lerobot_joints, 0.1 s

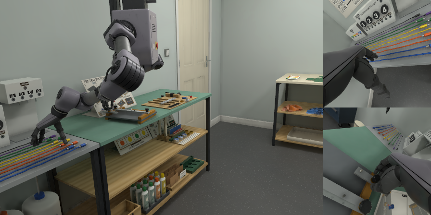R joints -28 56 119 77 -57 -58, 300 -359 76, 0 -2 -100, 34 94 -2, 28, tips 15 25 124, 22 68 125, 5 68 125, -11 40 66, -27 38 59. L joints -47 62 130 7 -43 56, 320 389 133, 0 0 -100, -100 0 0, 96, tips 15 12 123, 26 -105 124, 5 -106 125, -16 -106 122, -40 -102 103. Torso joints 638. Base. Camera -267 1375 541, 11 -96 -26, -99 -10 -4
{"right_j1.pos": -27.8, "right_j2.pos": 55.6, "right_j3.pos": 119.0, "right_j4.pos": 77.5, "right_j5.pos": -57.3, "right_j6.pos": -57.6, "right_grip.pos": 29, "right_thumb_x.pos": 14.5, "right_thumb_y.pos": 25.1, "right_thumb_z.pos": 124.3, "right_index_x.pos": 22.3, "right_index_y.pos": 67.8, "right_index_z.pos": 125.3, "right_middle_x.pos": 5.0, "right_middle_y.pos": 68.1, "right_middle_z.pos": 125.0, "right_ring_x.pos": -11.3, "right_ring_y.pos": 39.7, "right_ring_z.pos": 65.8, "right_little_x.pos": -27.1, "right_little_y.pos": 37.8, "right_little_z.pos": 59.4, "left_j1.pos": -47.4, "left_j2.pos": 61.6, "left_j3.pos": 130.4, "left_j4.pos": 7.1, "left_j5.pos": -43.3, "left_j6.pos": 56.2, "left_grip.pos": 100, "left_thumb_x.pos": 15.0, "left_thumb_y.pos": 12.0, "left_thumb_z.pos": 123.1, "left_index_x.pos": 25.9, "left_index_y.pos": -105.4, "left_index_z.pos": 124.4, "left_middle_x.pos": 5.0, "left_middle_y.pos": -106.2, "left_middle_z.pos": 125.3, "left_ring_x.pos": -16.1, "left_ring_y.pos": -106.3, "left_ring_z.pos": 121.7, "left_little_x.pos": -39.7, "left_little_y.pos": -102.0, "left_little_z.pos": 103.2, "t1.pos": 638.2, "forward.pos": 0.0, "left.pos": 0.0, "turn_left.pos": 0.0}

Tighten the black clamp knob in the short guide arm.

{"right_j1.pos": -16.4, "right_j2.pos": 48.8, "right_j3.pos": 113.0, "right_j4.pos": 82.1, "right_j5.pos": -81.2, "right_j6.pos": -79.3, "right_grip.pos": 29, "right_thumb_x.pos": 14.6, "right_thumb_y.pos": 24.9, "right_thumb_z.pos": 124.4, "right_index_x.pos": 22.0, "right_index_y.pos": 67.7, "right_index_z.pos": 125.3, "right_middle_x.pos": 5.0, "right_middle_y.pos": 68.2, "right_middle_z.pos": 124.9, "right_ring_x.pos": -11.4, "right_ring_y.pos": 39.7, "right_ring_z.pos": 65.9, "right_little_x.pos": -27.3, "right_little_y.pos": 37.4, "right_little_z.pos": 59.0, "left_j1.pos": -47.3, "left_j2.pos": 61.3, "left_j3.pos": 130.4, "left_j4.pos": 7.3, "left_j5.pos": -43.4, "left_j6.pos": 55.9, "left_grip.pos": 100, "left_thumb_x.pos": 15.0, "left_thumb_y.pos": 12.0, "left_thumb_z.pos": 123.1, "left_index_x.pos": 25.9, "left_index_y.pos": -105.4, "left_index_z.pos": 124.4, "left_middle_x.pos": 5.0, "left_middle_y.pos": -106.2, "left_middle_z.pos": 125.3, "left_ring_x.pos": -16.1, "left_ring_y.pos": -106.3, "left_ring_z.pos": 121.7, "left_little_x.pos": -39.7, "left_little_y.pos": -102.0, "left_little_z.pos": 103.2, "t1.pos": 638.3, "forward.pos": 0.0, "left.pos": -0.1, "turn_left.pos": 0.0}
